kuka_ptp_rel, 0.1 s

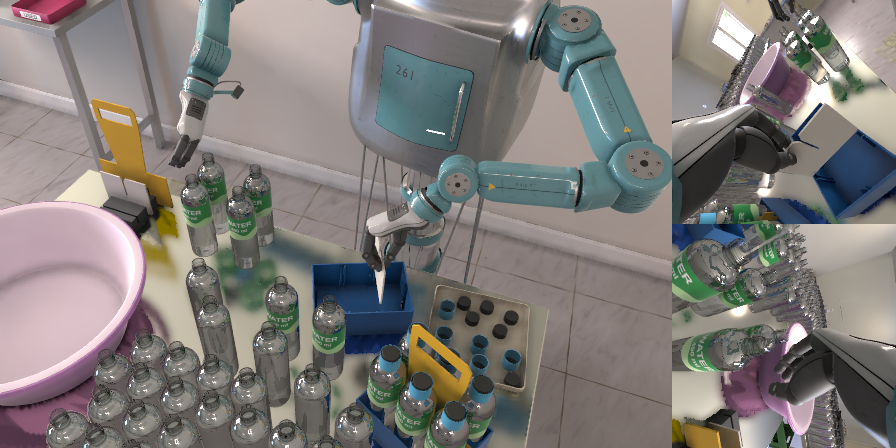R joints 16 81 -29 121 40 -44 6, 453 -398 218, 32 -38 -87, 80 60 4, 15, tips 15 31 124, 21 62 125, 4 61 125. L joints 69 45 -86 115 49 -49 18, 449 96 182, 17 5 -98, -54 84 -5, 0, tips 15 -40 124, 21 -53 125, 4 -53 126. Torso joints 442. Base. Camera 1123 385 1003, -61 -36 -71, -52 85 2

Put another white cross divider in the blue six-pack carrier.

R: PTP_REL {A1 -0.47, A2 -2.04, A3 -0.06, A4 -2.63, A5 -3.15, A6 -1.69, A7 2.60}
R: GRIP(15.7)
L: PTP_REL {A1 1.02, A2 0.05, A3 -1.14, A4 0.03, A5 0.06, A6 0.50, A7 0.62}
